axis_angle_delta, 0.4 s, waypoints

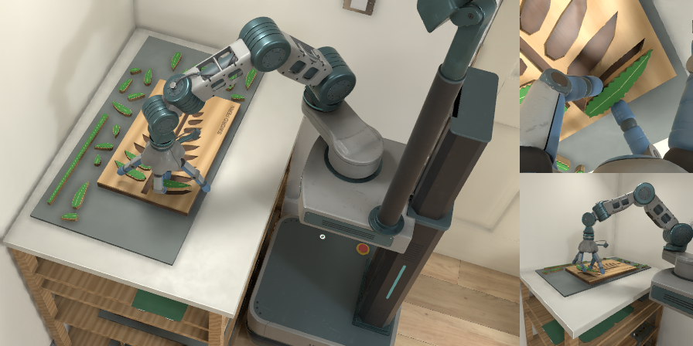R 516 208 72, 0 2 -100, -12 99 2, 22, tips 0 -19 158, 112 0 147, 0 21 158, -116 0 145. Base. Camera 91 1109 1491, 11 -58 -81, -95 -29 8

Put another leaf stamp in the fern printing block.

position: 0.0 0.0 -0.7; rotation: 0.76 -0.42 -0.50 0.4; gripper: 0.7; thumb: 0.0 0.3 -0.1; index: 0.0 0.0 0.0; middle: 0.0 -0.6 -0.2; ring: 0.0 0.0 -0.1
